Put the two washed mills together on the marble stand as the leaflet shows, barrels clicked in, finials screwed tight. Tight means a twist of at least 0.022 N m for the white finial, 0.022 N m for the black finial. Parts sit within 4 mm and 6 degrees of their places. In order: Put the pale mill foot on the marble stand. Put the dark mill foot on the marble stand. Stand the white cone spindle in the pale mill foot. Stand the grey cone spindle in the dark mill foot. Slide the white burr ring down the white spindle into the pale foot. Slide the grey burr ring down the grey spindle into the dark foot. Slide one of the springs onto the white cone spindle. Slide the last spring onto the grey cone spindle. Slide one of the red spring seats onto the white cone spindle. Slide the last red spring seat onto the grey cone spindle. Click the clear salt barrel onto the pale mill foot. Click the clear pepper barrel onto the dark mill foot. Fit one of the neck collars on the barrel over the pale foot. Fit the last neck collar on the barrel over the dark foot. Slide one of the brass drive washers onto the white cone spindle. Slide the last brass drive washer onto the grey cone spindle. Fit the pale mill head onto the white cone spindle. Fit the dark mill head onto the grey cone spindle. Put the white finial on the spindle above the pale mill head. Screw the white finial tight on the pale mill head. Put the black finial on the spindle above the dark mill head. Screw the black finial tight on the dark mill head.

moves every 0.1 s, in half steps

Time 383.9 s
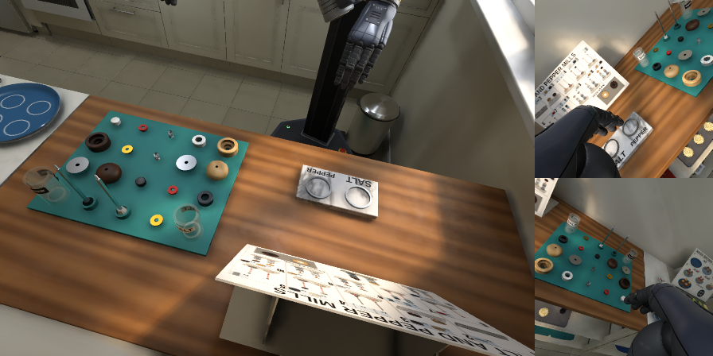C555 R453581446500600500450500413096t515488623i521606624m504606625r487607622l472604602e460580528 L554596395500600500550500587096t515512623i521394624m504394625r487393622l472396602e557591474

R504498502 L504500500
Rm500498500
Ri498500500m500481499r500489501l500498501
Ri496500500m500456485r500458494l502476507 L502498502
R502498500i495500500m502446462r502437467l506446496
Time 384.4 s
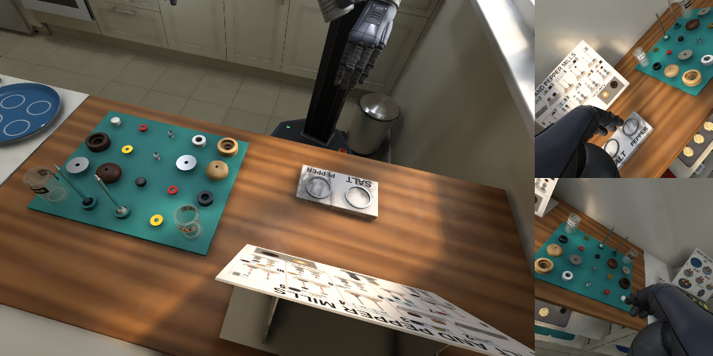C555 R454581446500600500450500413090t515488623i519605624m504582622r487588622l472596606e460580528 L554596395500600500550500587096t515512623i521394624m504394625r487393622l472396602e557591474

Rm502461457r503451448l507440468
Ri498500500m502484471l505464455
Rl501491466
Rm500499494l500501485
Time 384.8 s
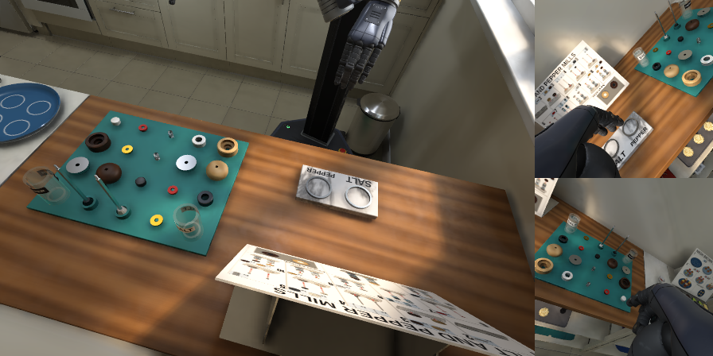C555 R453581446500600500450500413071t515488623i515605624m506544579r490539571l479538565e460580528 L554595395500600500550500587096t515512623i521394624m504394625r487393622l472396602e557591474

Rm500500495r500501495
Rl500500497 Lm500502500
Li498500500m500519499r500511501l500502501
Li496500500m500544485r500542494l502524507
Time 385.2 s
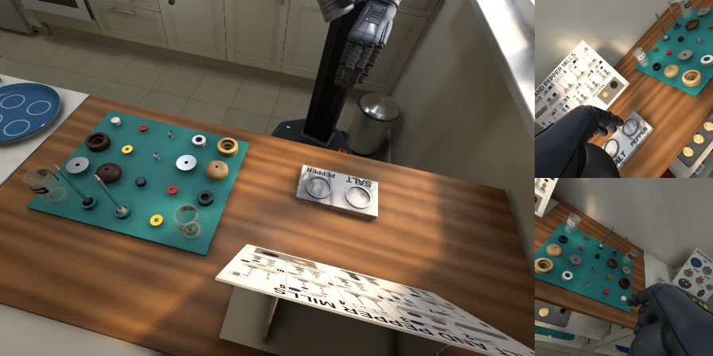C555 R453581446500600500450500413072t515488623i515606624m506544574r490540566l478539560e460580528 L554595395500600500550500587096t515512623i521394624m504400625r488396622l472396603e557591474

Li495500500m501554462r502563467l506554496
Lm502539457r503549448l507560468
Li498500500m502516471l505536455
Lm501503489l501509466
